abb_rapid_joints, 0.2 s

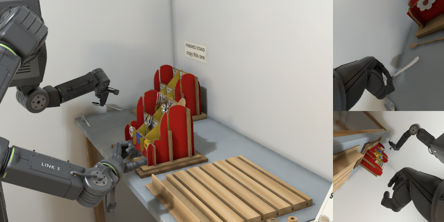R joints -49 39 16 103 -19 56 -33, 318 -329 149, 99 13 -1, -13 98 12, 6, tips 14 26 90, 15 53 92, 5 36 62, -9 34 55, -18 33 50. L joints -1 13 21 94 -31 -70 42, 394 529 45, -15 31 -94, -48 -86 -20, 0, tips 14 -31 90, 16 -43 92, 5 -37 54, -9 -36 48, -18 -34 44. Torso joints 825. Base. Camera 20 -1359 612, 32 90 -31, 93 -35 -6
T_ROB_R: MoveAbsJ [-49.2,39.4,15.9,103.4,-19.3,56.5,-33.0], vmax, fine, tool0;
T_ROB_R: g_MoveTo 6.0;
T_ROB_R: Set_thumb [14.2,26.1,90.3];
T_ROB_R: Set_index [14.7,53.0,91.8];
T_ROB_R: Set_middle [5.1,36.4,62.0];
T_ROB_R: Set_ring [-8.6,34.2,55.1];
T_ROB_R: Set_little [-18.3,33.1,50.1];
T_ROB_L: MoveAbsJ [-1.2,13.3,21.4,93.5,-31.3,-70.4,42.1], vmax, fine, tool0;
T_ROB_L: g_MoveTo 0.0;
T_ROB_L: Set_thumb [14.5,-31.4,90.2];
T_ROB_L: Set_index [16.1,-43.1,91.9];
T_ROB_L: Set_middle [5.4,-37.3,54.4];
T_ROB_L: Set_ring [-8.8,-35.6,48.3];
T_ROB_L: Set_little [-18.0,-34.1,44.1];
Set_torso [825.2];
Set_base [0.0,0.0,0.0];

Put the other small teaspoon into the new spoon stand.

T_ROB_R: g_MoveTo 6.4;
T_ROB_R: Set_thumb [14.3,26.2,90.3];
T_ROB_R: Set_index [14.8,52.2,91.6];
T_ROB_R: Set_middle [5.1,36.6,61.8];
T_ROB_R: Set_ring [-8.6,34.2,54.6];
T_ROB_R: Set_little [-18.0,32.7,49.8];
T_ROB_L: MoveAbsJ [-4.3,15.6,17.3,97.9,-28.5,-70.7,34.6], vmax, fine, tool0;
T_ROB_L: Set_thumb [15.5,-35.4,88.4];
T_ROB_L: Set_index [16.7,-39.6,90.0];
T_ROB_L: Set_ring [-9.0,-35.8,48.0];
T_ROB_L: Set_little [-17.6,-34.0,44.0];
